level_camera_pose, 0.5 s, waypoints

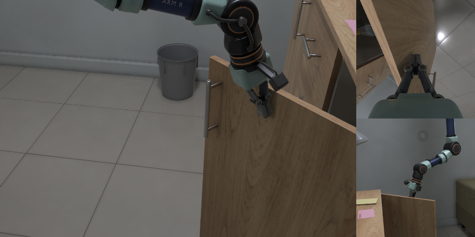R 186 441 670, 37 93 7, -82 36 -44, 0. Base. Camera 1174, 0 57 82, 100 0 0
R546610417537593507418536456000 B500500500

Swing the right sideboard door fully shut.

R569610430542590509420541456000
